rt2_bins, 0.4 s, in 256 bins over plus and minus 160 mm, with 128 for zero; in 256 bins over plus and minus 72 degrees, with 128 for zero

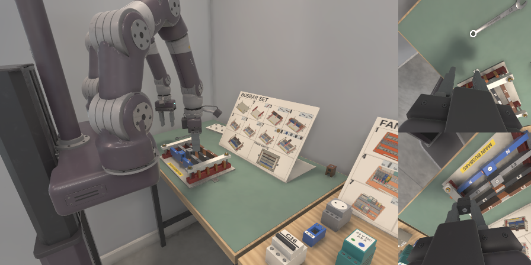R 329 12 1001, 0 0 -100, 45 89 0, 28. L 345 356 988, 0 0 -100, 76 -65 0, 42. Base. Camera -6 -656 1361, 43 82 -38, 87 -49 -6

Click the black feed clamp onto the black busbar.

0 130 128 128 128 128 128 204 129 128 128 128 128 128 140 189 111 150
